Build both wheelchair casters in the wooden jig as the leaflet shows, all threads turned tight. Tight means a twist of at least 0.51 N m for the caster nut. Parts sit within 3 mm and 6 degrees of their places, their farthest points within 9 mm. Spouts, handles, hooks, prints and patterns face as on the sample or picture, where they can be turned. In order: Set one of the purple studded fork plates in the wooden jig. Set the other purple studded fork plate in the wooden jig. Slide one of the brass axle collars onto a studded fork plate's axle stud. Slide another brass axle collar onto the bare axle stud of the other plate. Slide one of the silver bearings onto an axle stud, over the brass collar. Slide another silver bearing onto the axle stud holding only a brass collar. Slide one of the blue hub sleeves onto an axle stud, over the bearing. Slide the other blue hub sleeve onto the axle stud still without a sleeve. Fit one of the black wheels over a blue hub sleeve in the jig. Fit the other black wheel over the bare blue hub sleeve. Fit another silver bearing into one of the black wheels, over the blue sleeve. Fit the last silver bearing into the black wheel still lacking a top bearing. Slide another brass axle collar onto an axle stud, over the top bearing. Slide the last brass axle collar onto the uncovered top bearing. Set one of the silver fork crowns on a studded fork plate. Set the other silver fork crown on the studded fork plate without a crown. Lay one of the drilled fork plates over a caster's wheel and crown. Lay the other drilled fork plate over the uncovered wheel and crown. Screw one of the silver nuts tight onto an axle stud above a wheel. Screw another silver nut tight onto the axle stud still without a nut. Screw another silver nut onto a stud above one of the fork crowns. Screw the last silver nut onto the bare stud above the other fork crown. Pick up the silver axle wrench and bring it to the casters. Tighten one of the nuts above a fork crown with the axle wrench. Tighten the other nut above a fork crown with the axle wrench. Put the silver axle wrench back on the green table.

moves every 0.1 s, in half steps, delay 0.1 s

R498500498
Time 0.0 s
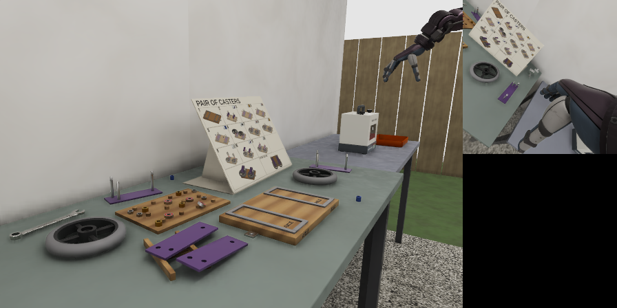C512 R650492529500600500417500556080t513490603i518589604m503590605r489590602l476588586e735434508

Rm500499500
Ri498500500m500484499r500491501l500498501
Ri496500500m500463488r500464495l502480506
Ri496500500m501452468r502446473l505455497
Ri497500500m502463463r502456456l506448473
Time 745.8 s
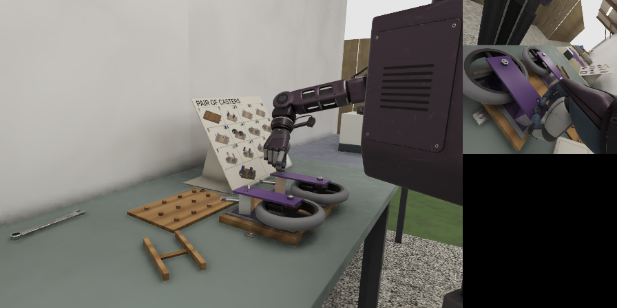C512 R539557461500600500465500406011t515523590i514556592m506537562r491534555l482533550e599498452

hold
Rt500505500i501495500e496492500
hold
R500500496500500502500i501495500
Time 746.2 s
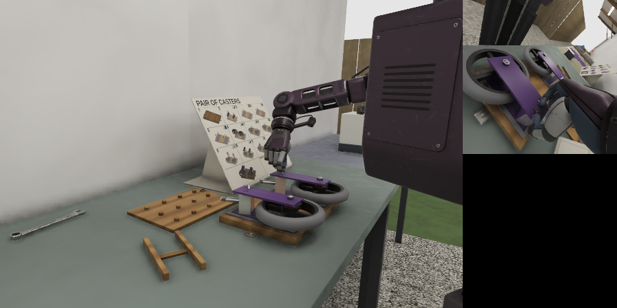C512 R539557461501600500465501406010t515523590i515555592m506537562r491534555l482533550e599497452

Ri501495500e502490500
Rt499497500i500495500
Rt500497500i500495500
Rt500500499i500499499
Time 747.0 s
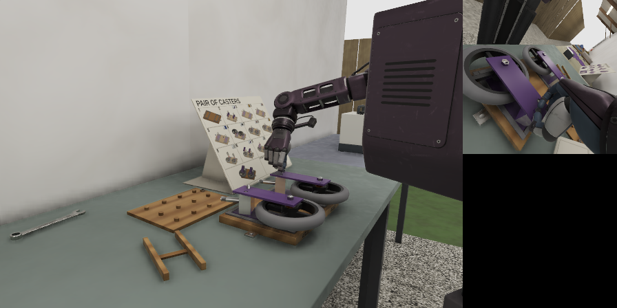C512 R539557461500600501454501411003t515527589i516548592m506537560r492534554l482533548e605495452

R502500502500610500500i501492497m500500497r500500498l500500498
R502500502500604502500r500500498e564454496
R502500500500590502500m500500497r500500498l500500498
R502500500498574502500
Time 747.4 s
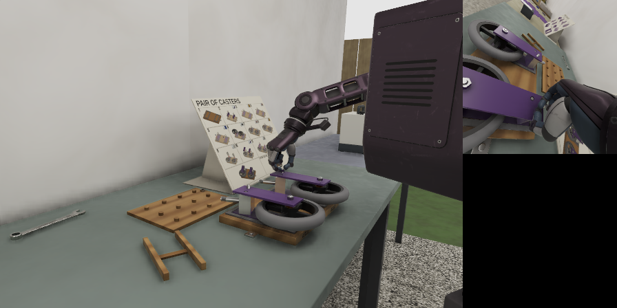C512 R539557461501600501409501458003t515527590i515548592m506537557r492533551l482533546e617490452

R502502500498564502500t500506498m500500497r500500498l500501498e495438490
R502502500500552500500e479438490
R502500500500540500500e467442489
R502502500500532500500m500501498r500501499l500501499e463446487
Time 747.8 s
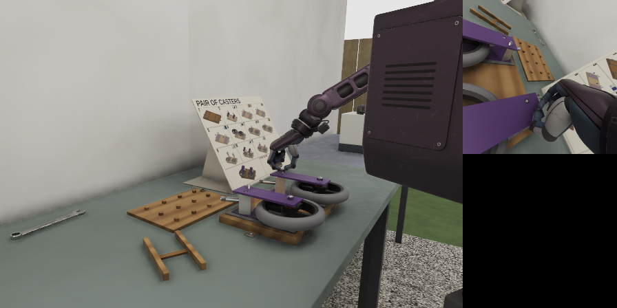C512 R539557461500600501400500503003t515527590i515548592m506537554r492533549l482534544e616477450

R502502498500532498500e485476493
R502502496500540498500
R502502498500554500500e552576515
R504502502502568502500i502492495r500501499l500500499
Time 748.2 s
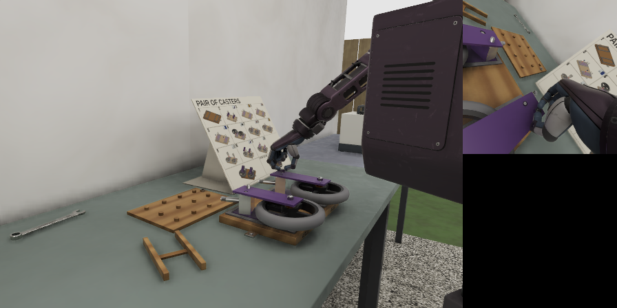C512 R539557461501600500404501528003t514527590i515548593m506538552r492534548l482535543e614472449

R504502502502582500500
R504502500502598500500
R504502500500608500500e446522507
R504502498500614500500r500501499e410490500
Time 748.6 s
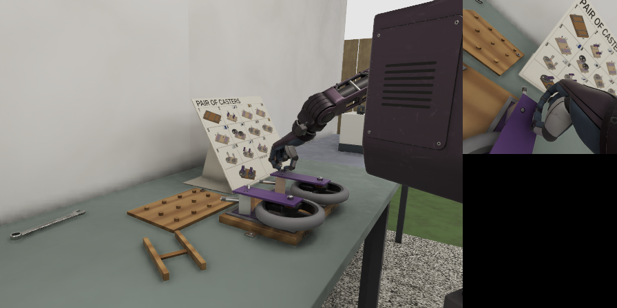C512 R540557461501600500433500574003t515527590i516548592m506538552r492535548l481535543e617485452

R502502496502616500500e382456488
R502502496502616498500e369440474
R502500496502602498500e385446466
R502500496502562498500
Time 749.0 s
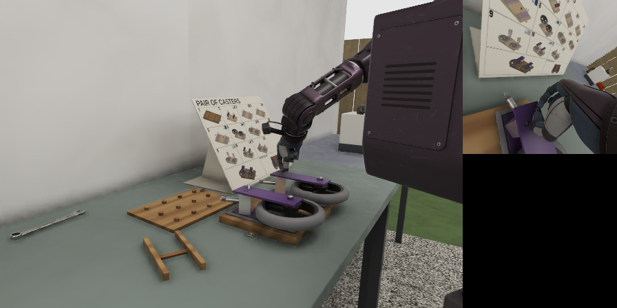C512 R540557461500600500508500600003t515527590i516548592m506538552r492536547l481535542e596478449

R502500498502524500500
hold
hold
Rt500505498i501493496e493490495
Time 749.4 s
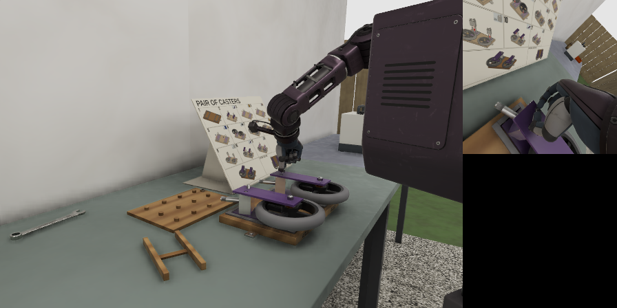C512 R540557461499600501536500593003t515527590i516548592m506538552r492536547l481535542e588475447

R500498498t500502499i500497498
R500498498t500499500i500501500
R500498498500492500500t500497500i500503500
R500498500500454500500t500495500i500505500e526484504
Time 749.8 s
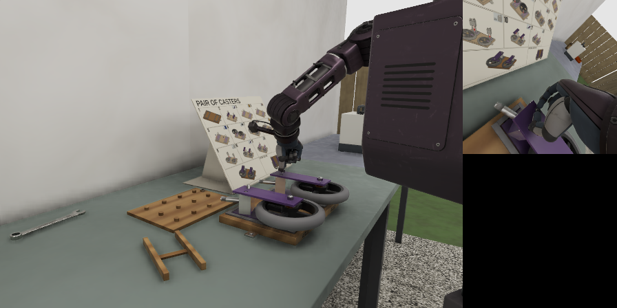C512 R540557461500600501535500594004t515526590i516548592m506538552r492536547l481535542e587474446

R498500500500412498500t500497500i499508500m500499503r500499502l500500501
R498500498500390498500i498506500m500499505r500498505l501498504e588500520
R498500498500384500500t499500501m500500506r500500504l500499503e619538527
R496498498498384500500m500500505r500499503l501499505e633564524
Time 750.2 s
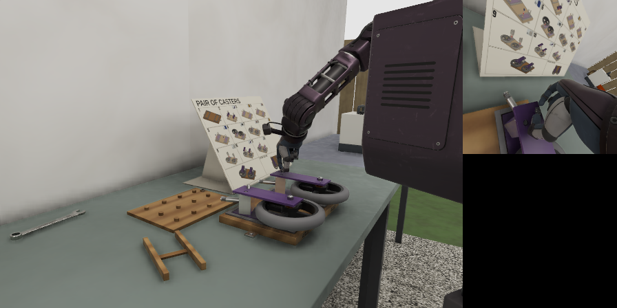C512 R540557461501600500475500597011t515523590i515555592m506537556r492534550l482534545e603474450

R498498500500388500500m500500505r500500502e609550510
R498498500500400502500l501499503e572522500
R496498498500412502500r500500502l500499502e544510498
R496498498500426502500l500500501e524504498
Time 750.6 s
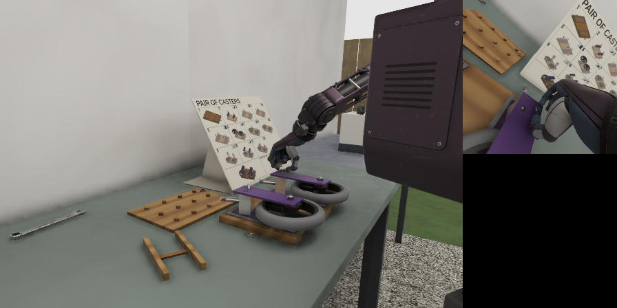C512 R540557461501600500420501560011t514522591i515556592m506537561r492534552l482533548e617481451

R498500500500438502500r500500502l500500501e510504499
R498500500500446500500e506514501
R496498500502450500500
R498500496500450500500r500500501
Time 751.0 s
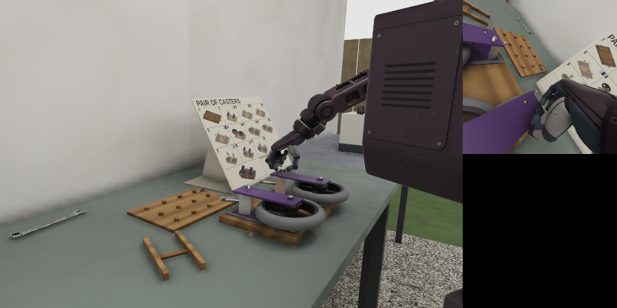C512 R540557462501600500401500517011t514522591i515556592m506537562r492534554l482533550e621482451

R498500496500448500500
R499500494500438500500
R497500494500428500500
R497500494500412500500
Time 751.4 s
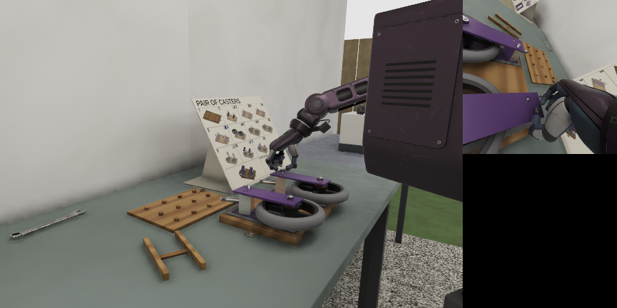C512 R539557462501600500402501480011t514522591i515556592m506537562r492534555l482533550e621491451

R497500494500398500500e430528504
R497500494500388500500
R497498494502392500500e399496497
R499498494502428500500
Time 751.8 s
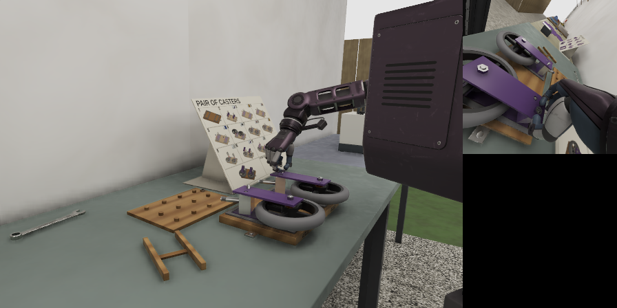C512 R539557461500600500445500416011t514522591i515556592m506537562r492534555l482533550e603499452

hold
hold
R502500500500500498500
hold
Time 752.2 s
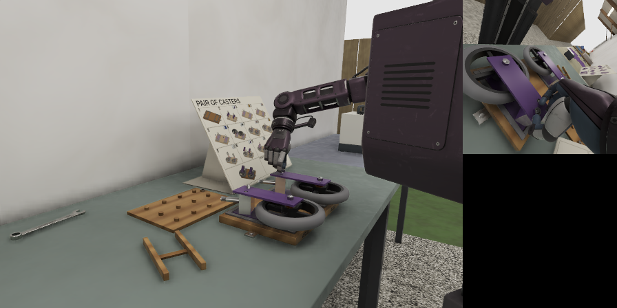C512 R539557460499600500465500406011t514522591i515556592m506537562r492534555l482533550e600498452

hold
hold
R500498496t500505500i500495500
R500496496e498484500
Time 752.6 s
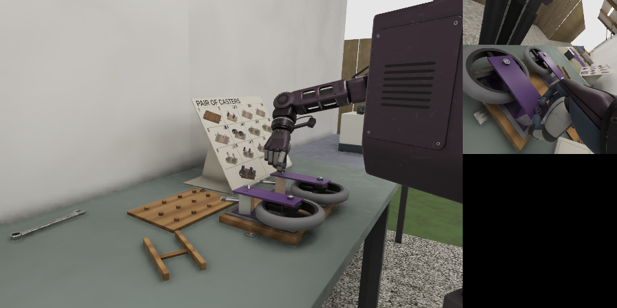C512 R539557460500600500465500406011t514522591i515556592m506537562r492534555l482533550e599498452

Ri501495500e498490500
R498498498i501495500
Rt501498500i501495500
Rt500497500i500495500
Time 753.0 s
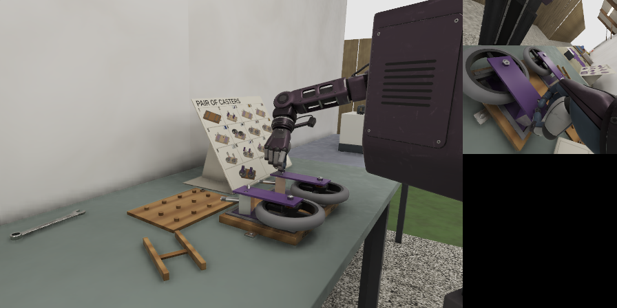C512 R539557460500600500465500406003t514527591i515549592m506537562r492534555l482533550e599496452

Rt500498500i500498500
R500500498502508500500t500502499i500497498
R500502500502546500500t501506498i501496497m500500498r500500498l500500498
R500500502502586500500t501506497i501495496m500500497e577480507
